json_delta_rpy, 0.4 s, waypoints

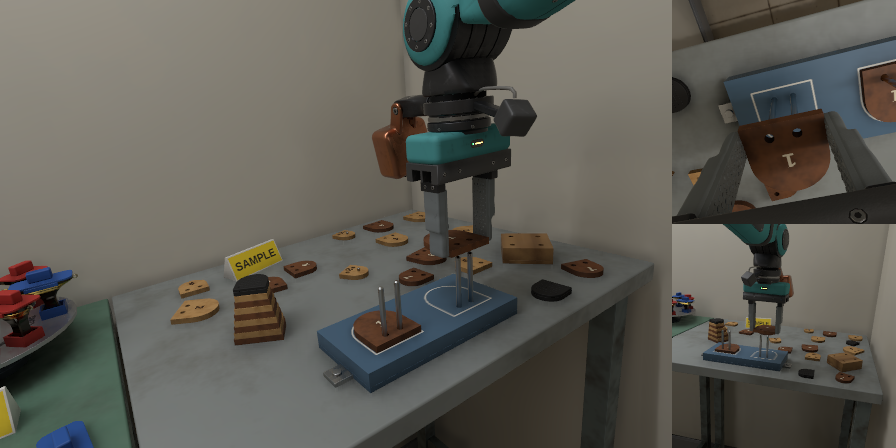R 517 158 105, 0 0 -100, -43 90 0, 59. Camera 93 328 263, 96 -7 -28, -10 -99 -11

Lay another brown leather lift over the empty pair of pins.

{"arm": {"position": {"x": -1.3, "y": -0.2, "z": -19.8}, "grip": 0.43}}
